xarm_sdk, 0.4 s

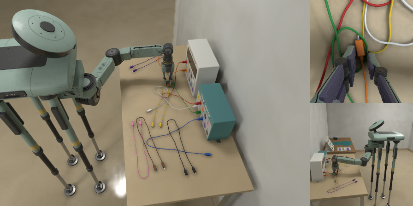R 733 236 23, -1 -24 -97, -100 5 0, 20. Base. Camera 477 -896 1175, 9 63 -77, 99 -14 0
arm.set_servo_cartesian([733.1, 236.1, 23.2, 180.0, -14.1, -92.8])
arm.set_gripper_position(142)
base.move(0.0, 0.0, 0.0)

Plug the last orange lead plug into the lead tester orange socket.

arm.set_servo_cartesian([731.4, 231.2, 23.2, 179.9, -14.0, -92.8])
